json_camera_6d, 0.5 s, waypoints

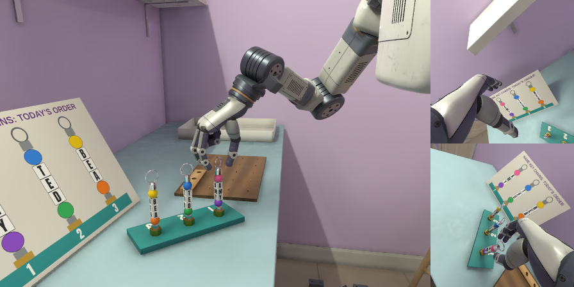R 6 40 715, 3 96 27, -97 9 -23, 32, tips 14 23 124, 23 70 125, 5 71 125, -10 41 61, -22 39 56. L -217 -290 588, 2 97 26, 98 4 -21, 96, tips 15 12 123, 21 -106 124, 4 -106 125, -13 -107 122, -28 -104 102. Camera 364, -2 -97 -26
{"right": {"position": [0.006, 0.040, 0.715], "rotation": [0.244, 0.256, -0.935, -0.969, 0.091, -0.228], "gripper": 0.032, "thumb": [0.014, 0.023, 0.124], "index": [0.023, 0.070, 0.125], "middle": [0.005, 0.071, 0.125], "ring": [-0.010, 0.041, 0.061], "little": [-0.022, 0.039, 0.056]}, "left": {"position": [-0.217, -0.290, 0.588], "rotation": [0.208, -0.257, 0.944, 0.978, 0.037, -0.205], "gripper": 0.096, "thumb": [0.015, 0.012, 0.123], "index": [0.021, -0.106, 0.124], "middle": [0.004, -0.106, 0.125], "ring": [-0.013, -0.107, 0.122], "little": [-0.028, -0.104, 0.102]}}

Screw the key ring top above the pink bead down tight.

{"right": {"position": [0.005, 0.039, 0.715], "rotation": [0.972, 0.039, -0.232, -0.234, 0.258, -0.937], "gripper": 0.031, "thumb": [0.015, 0.026, 0.125], "index": [0.023, 0.070, 0.125], "middle": [0.006, 0.069, 0.125], "ring": [-0.010, 0.041, 0.065], "little": [-0.021, 0.039, 0.059]}, "left": {"position": [-0.217, -0.289, 0.587], "rotation": [0.208, -0.257, 0.944, 0.978, 0.036, -0.206], "gripper": 0.096, "thumb": [0.015, 0.012, 0.123], "index": [0.021, -0.106, 0.124], "middle": [0.004, -0.106, 0.125], "ring": [-0.013, -0.107, 0.122], "little": [-0.028, -0.104, 0.102]}}
